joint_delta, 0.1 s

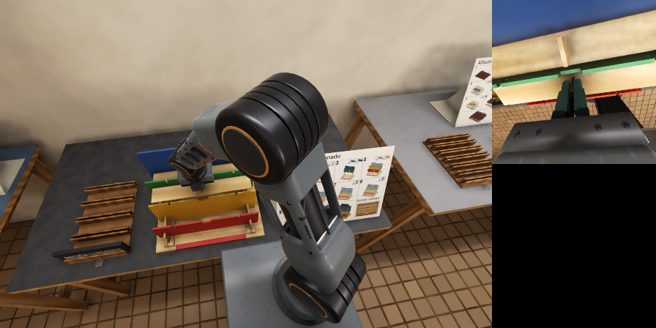R joints -39 23 121 -16 28 53, 399 239 234, 21 -1 -98, 0 -100 0, 5. Torso joints 590. Base. Camera 12 154 848, 57 -10 -81, -17 -99 0

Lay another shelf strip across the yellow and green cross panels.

R500503498499499501495 B500500500
